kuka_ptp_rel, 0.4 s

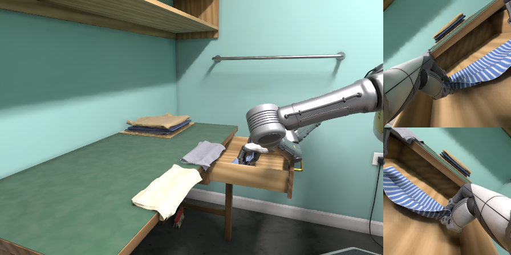R joints 37 55 -72 113 -9 -54 87, 630 -189 710, 34 6 -94, 93 16 34, 0, tips 16 33 133, 24 48 133, 6 51 135, -11 51 131. L joints 68 32 -107 112 5 -91 125, 600 27 710, 35 3 -94, -93 -10 -35, 0, tips 17 -39 135, 26 -55 136, 6 -55 136, -11 -51 131. Torso joints 610. Base. Camera 265 1093 1171, 48 -84 -25, -87 -50 -1

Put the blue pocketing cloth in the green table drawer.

R: PTP_REL {A1 0.09, A2 1.14, A3 -2.00, A4 2.21, A5 2.43, A6 -1.66, A7 -0.33}
L: PTP_REL {A1 -0.28, A2 -0.59, A3 -0.44, A4 1.69, A5 2.91, A6 -0.39, A7 0.40}
